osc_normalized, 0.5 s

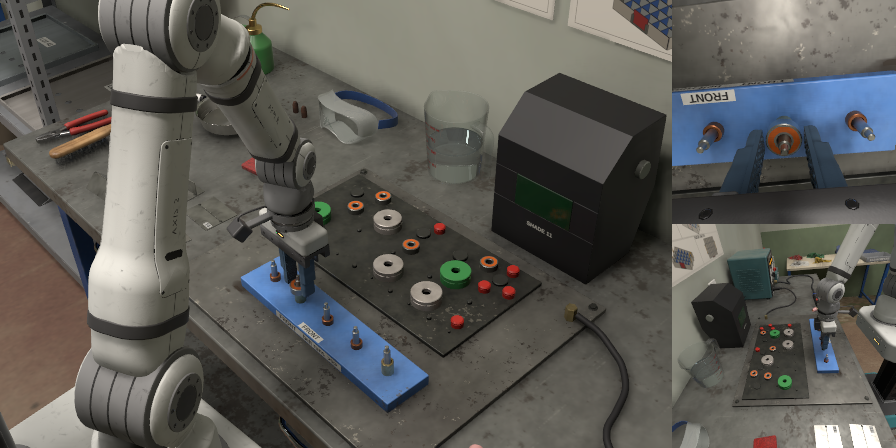R 416 134 969, 0 0 -100, 11 99 0, 33. Base. Camera -208 -612 1823, 55 57 -61, 69 -72 -5

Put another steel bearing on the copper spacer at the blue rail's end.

[0.012, 0.005, 0.103, 0.000, 0.000, 0.000, 0.28, 0.000, 0.000, 0.000]
